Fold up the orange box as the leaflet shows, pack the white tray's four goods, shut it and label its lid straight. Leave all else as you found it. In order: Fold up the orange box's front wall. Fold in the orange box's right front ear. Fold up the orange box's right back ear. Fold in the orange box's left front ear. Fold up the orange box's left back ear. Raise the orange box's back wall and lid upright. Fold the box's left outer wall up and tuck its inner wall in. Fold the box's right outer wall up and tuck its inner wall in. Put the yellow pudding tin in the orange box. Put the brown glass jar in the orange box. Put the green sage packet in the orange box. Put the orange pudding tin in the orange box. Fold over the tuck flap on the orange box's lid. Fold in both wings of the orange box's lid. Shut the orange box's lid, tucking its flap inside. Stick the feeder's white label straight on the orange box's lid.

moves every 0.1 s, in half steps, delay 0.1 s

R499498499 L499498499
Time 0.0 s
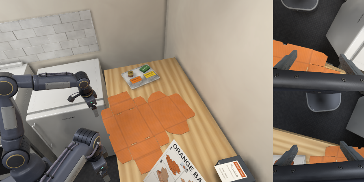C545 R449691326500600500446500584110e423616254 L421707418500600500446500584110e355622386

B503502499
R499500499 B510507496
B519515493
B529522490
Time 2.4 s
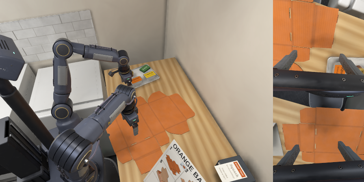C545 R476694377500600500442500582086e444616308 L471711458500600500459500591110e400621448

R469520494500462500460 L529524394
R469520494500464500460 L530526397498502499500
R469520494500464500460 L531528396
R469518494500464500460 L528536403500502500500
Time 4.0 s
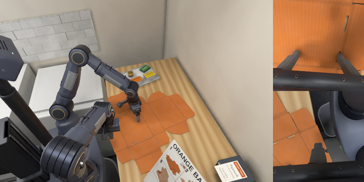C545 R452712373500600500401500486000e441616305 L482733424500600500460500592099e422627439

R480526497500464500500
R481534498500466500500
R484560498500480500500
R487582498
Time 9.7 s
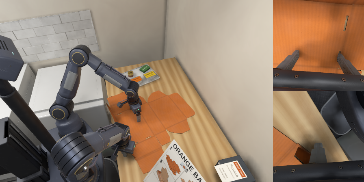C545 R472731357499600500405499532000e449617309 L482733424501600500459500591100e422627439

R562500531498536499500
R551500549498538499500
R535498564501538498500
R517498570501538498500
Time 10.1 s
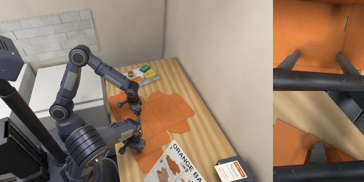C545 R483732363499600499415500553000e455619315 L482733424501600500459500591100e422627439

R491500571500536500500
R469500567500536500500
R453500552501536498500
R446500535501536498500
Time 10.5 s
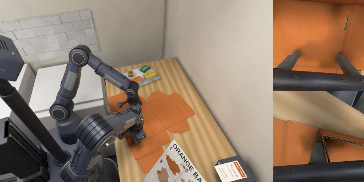C545 R482731378499600499434500575000e459620326 L482733424501600500459500591100e422627439

R453500519502538501500
R463500510502536501500
R479500504500520500500
R496498499
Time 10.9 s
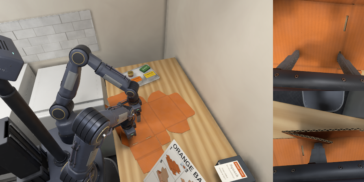C545 R473732383500600500456500590000e455618330 L482733424501600500459500591100e422627439

R522500494
R545500487
R553500473
R552500461
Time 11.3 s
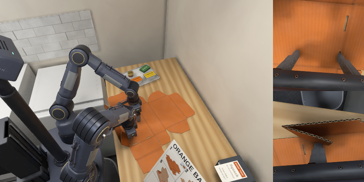C545 R476732382500600500459500591000e456619330 L482733424501600500459500591100e422627439

R538500453
R529498454500502500500
R548492466
R578486479500500500500
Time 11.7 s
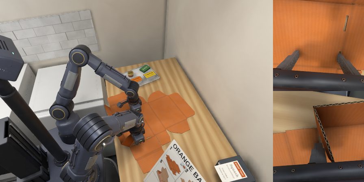C545 R487731372500600500459500591000e458619323 L482733424501600500459500591100e422627439

R590488487
R592490491
R592490494
R591494496
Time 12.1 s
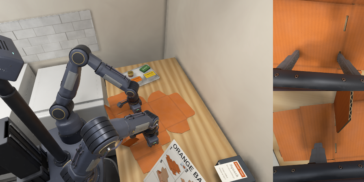C545 R504729370499600500459499591000e463622324 L482733424501600500459500591100e422627439

R594498498
R584500501
R553500500
R517500500
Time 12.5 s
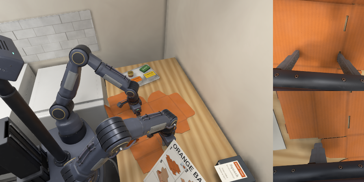C545 R524728369499600500459499591000e472628328 L482733424501600500459500591100e422627439

hold
hold
hold
hold
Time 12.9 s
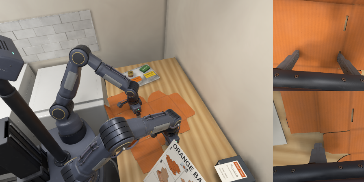C545 R526728369499600500459499591000e474629328 L482733424501600500459500591100e422627439

hold
R497498500
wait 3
R500522503
R502540507498498499500
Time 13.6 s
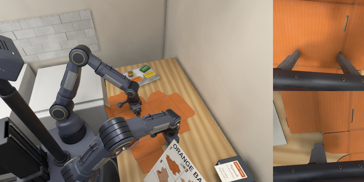C545 R526728369500600500459500591000e473629328 L482733424501600500459500591100e422627439

R498530513
R491508518
R492492514
R493484512
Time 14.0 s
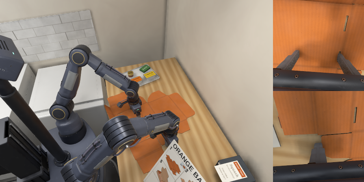C545 R526734371500600499459501591000e475631331 L482733424500600500459500591100e422627439

R492474514
R491468518
R489462524
R484460531
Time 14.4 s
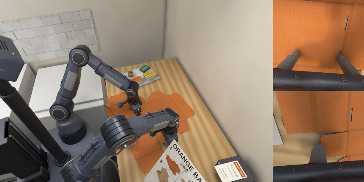C545 R525729372501600498459502591000e474629331 L482733424501600500459500591100e422627439

R482460537
R480466543
R478474546
R477484548
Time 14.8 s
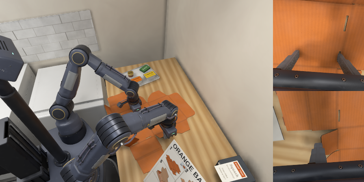C545 R523720376501600498459502591000e471627331 L482733424501600500459500591100e422627439

R477496550
R476508552
R479514547
R479518544
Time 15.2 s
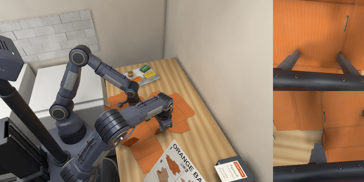C545 R519718386500600499458501591000e470627335 L482733424501600500459500591100e422627439

R480522540
R482522537
R484528531
R487534528
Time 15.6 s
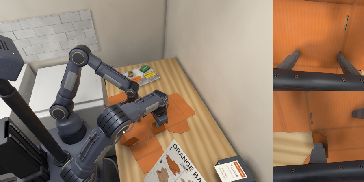C545 R515723395500600499458501591000e470629341 L482733424501600500459500591100e422627439

R490538520
R492538514
R495524506
hold
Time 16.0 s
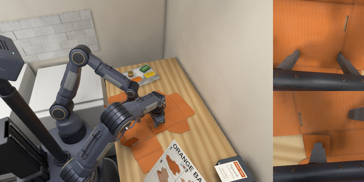C545 R512731400500600499458501591000e472632347 L482733424501600500459500591100e422627439

hold
R500498497 L492520501499504502460
R505472486 L482484514499502502460
R512442471 L470442527499500502460
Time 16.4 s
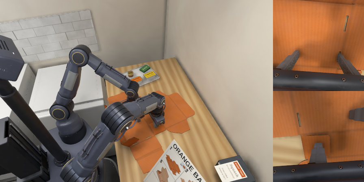C545 R513730399500600499458500591000e472631345 L481732425499600500459500591096e420626439

R513436457 L457408530498500499460
R511450446 L441406525500500500460
R510472450 L421426518500498500460
R499488462500500500540 L407448507500500500460
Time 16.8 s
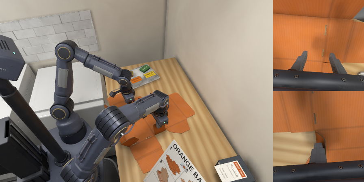C545 R516719390500600500458500591000e469627338 L471715430500600500459500591050e406620441

R458496469500500500540 L396462502500500500460
R416500479500500500540 L390472493502500501472
R401506508500500500540 L392488481
R404516538500500500540 L394506471
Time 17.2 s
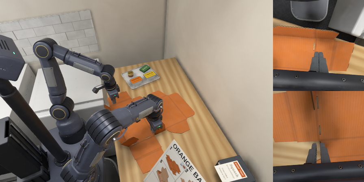C545 R502719386500600500458500591023e462622331 L446708429501600500458500591000e376616441

R420536550500500500540 L416540472499500502500
R433556545500500500540 L441572478
R460560527500500500540 L471592488
R480554510500500500533 L491596496
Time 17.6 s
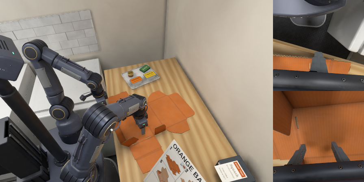C545 R489727395501600500458501591074e460622337 L433719425500600500458500591000e369617440

R493544502 L498564499
R498532499
R500524497
hold
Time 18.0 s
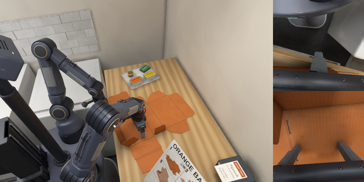C545 R487733396501600500458500591099e462624342 L432730425500600500458500591000e380616441

R498524496499500502500
L501500498
hold
L504500505
L519506532
L535512556
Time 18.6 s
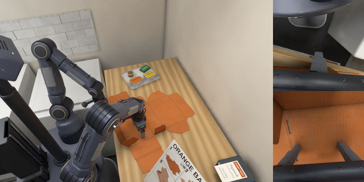C545 R487733396500600500458500591099e462624342 L433730426500600500459500591000e381616442

L548510559
L557504548
L565500527
L570498507
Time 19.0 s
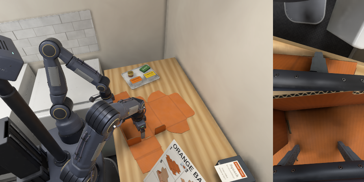C545 R487733396500600500458500591099e462624341 L442732436500600500459500591000e388617444

L568498483
L562498464
L547500448
L532500434
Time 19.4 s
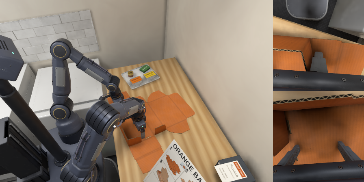C545 R487733396500600500458500591099e462624341 L456732434499600500458500591000e401620444

L509498432
L492498434
L483500450
L482500467
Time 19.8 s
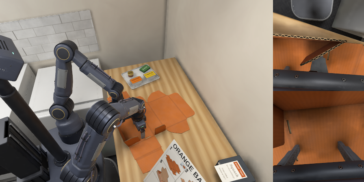C545 R487733396500600500458500591099e462624341 L460732420500600500458500591000e406620439

L488500483
L498498499
L512498521
L520500543
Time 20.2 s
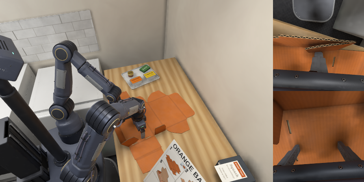C545 R487733396500600500458500591099e462624342 L458732416500600500459500591000e406619438

L515500556
L503500562
L491500558
L486498555
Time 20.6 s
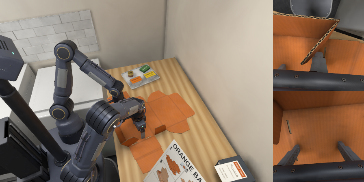C545 R487733396500600500458500591099e462624341 L460732427500600500459500591000e405620442

L508492559
L536486572
L551486576
L553488573
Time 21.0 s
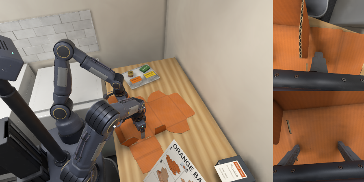C545 R487733396500600500458500591099e462624341 L462730441500600500458500591000e403621446

L557492573
L559496575
L560498573
L558500566
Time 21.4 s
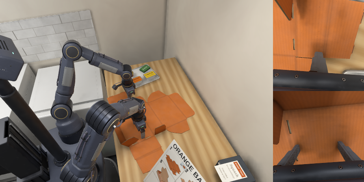C545 R487733396500600500458500591099e462624341 L475728457500600499459500591000e410626450

L534500538
L512500511
hold
hold
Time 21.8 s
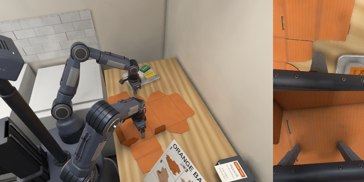C545 R487733396500600500458500591099e462624341 L483728466500600499458500591000e416630453

hold
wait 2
L500498497
hold
hold
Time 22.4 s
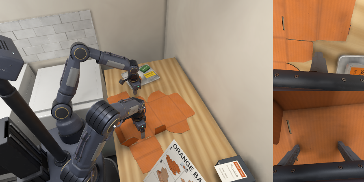C545 R487733396500600500458500591099e462624341 L482728466500600500458500591000e416630453

hold
L498520499500502500500
L501538496
L504530488
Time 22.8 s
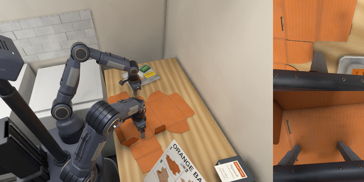C545 R487733396500600500458500591099e462624341 L483732465500600500459500591000e418632454

L507508480
L506492485
L504486488
L505476486
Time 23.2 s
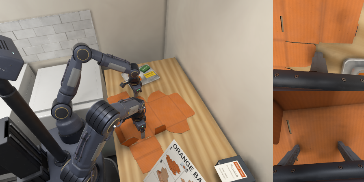C545 R487733396500600500458500591099e462624341 L483733464499600500459499591000e419632453

L508468483
L510462477
L513458470
L516458462
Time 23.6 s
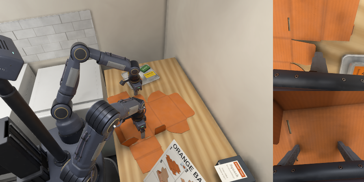C545 R487733396500600500458500591099e462624341 L484726462499600501459499591000e417630451

L519466459
L519474454
L521484453
L523496450
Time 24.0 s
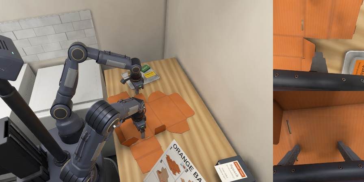C545 R487733396500600500458500591099e462624341 L488718454499600500459499591000e417628447

L521498456
L519508454
L518518456
L517522458
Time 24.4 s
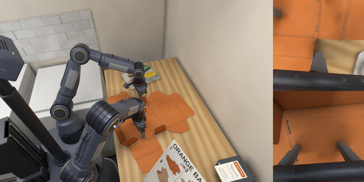C545 R487733396500600500458500591099e462624341 L492719445500600500459500591000e420628445

L517524460
L515528466
L512534471e524514498
L507538480
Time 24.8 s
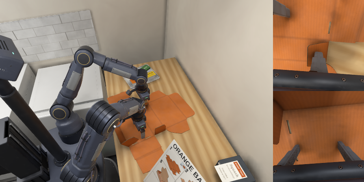C545 R487733396500600500458500591099e462624342 L495726437500600500459500591000e427631442

L505540486
L502526494
L500504500
L496470515
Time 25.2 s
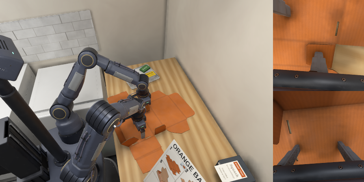C545 R487733396500600500458500591099e462624342 L496731435500600500459500591000e429633442

L494438535500500500536
L490430553
L491438558
L497442543498500506500
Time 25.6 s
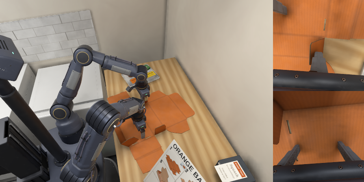C545 R487733396500600500458500591099e462624342 L495720443500600500459500591000e424630444

L505446524495500514500
L508468506496500512500
L505496496497500508500
L502520494
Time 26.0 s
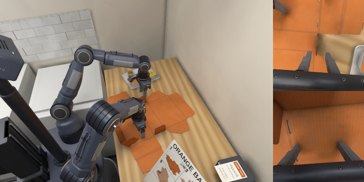C545 R487733396500600500458500591099e462624342 L496711448493600497459500591036e424631446

L502536497
L503542500
L502542501
L500526500
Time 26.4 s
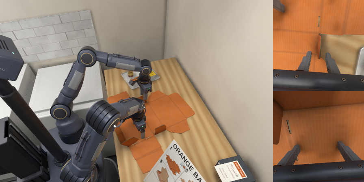C545 R487733396500600500458500591099e462624342 L497719448492600496459500591036e427633446

hold
hold
L501500498500500500464
hold
hold
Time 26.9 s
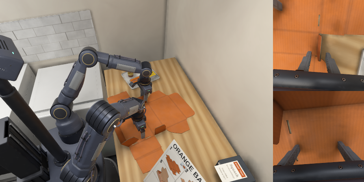C545 R487733396500600500458500591099e462624342 L497721448492600496459500591036e429634446

L498498499
hold
hold
hold
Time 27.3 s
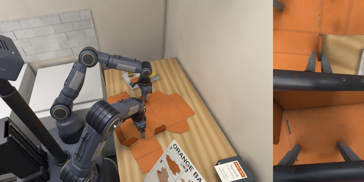C545 R487733396500600500458500591099e462624342 L497721448492600496459500591005e429634446

hold
hold
hold
L484486495505500494500
L470474487508500489500
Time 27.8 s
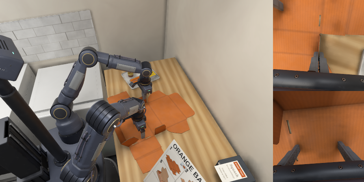C545 R487733396500600500458500591099e462624342 L497721447493600496459501591002e428634446

L456468482507502490500
L452470477503502492500
L449478474503502492500
L449484471503502492500
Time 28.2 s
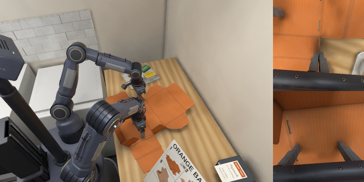C545 R487733396500600500456499590099e462624341 L489716444505600502458500591002e416626444

L447492470502502494500
L446500469502504494500
L447510470503504492500
L450520470504504495500
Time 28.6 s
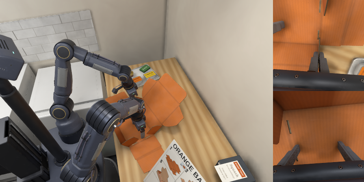C545 R486733396500600500455500590099e462624341 L480716440516598507458500591002e404620442

R505524496 L453532472504502495500
L456540475504504495500
L464542481501504496500
R502518494500504500460 L476540485502504497500
